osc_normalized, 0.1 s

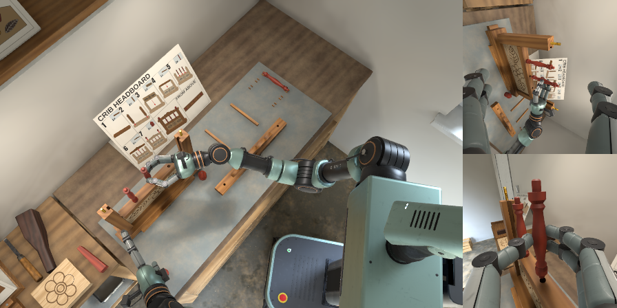R 728 -143 272, 87 50 0, 50 -87 0, 13, tips 0 -16 145, 12 14 146, -12 14 146. L 660 106 401, 57 -58 -57, 41 -41 82, 126, tips 0 75 145, 12 -74 147, -12 -74 147. Base. Camera 399 172 1415, 7 -36 -93, -98 -19 0

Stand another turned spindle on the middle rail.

[0.001, -0.001, -0.007, 0.000, 0.000, 0.000, 1.00, 0.000, 0.000, 0.000, 0.000, 0.000, 0.000, 0.000, 0.000, 0.000, 0.000, 0.000, 0.000, 0.000, 0.000, 0.000, -1.00, 0.000, 0.000, 0.000, 0.000, 0.000, 0.000, 0.000, 0.000, 0.000, 0.000, 0.000, 0.000]
